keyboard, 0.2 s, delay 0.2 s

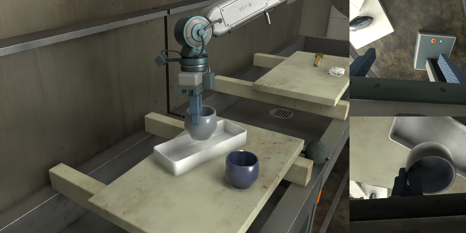R 46 371 746, 4 99 -15, 37 13 92, 5. L 493 284 -108, 0 100 0, -41 0 91, 110. Camera 1478, -1 44 90, 100 2 0

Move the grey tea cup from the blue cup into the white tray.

R> a3 f5 w3 e1 x5
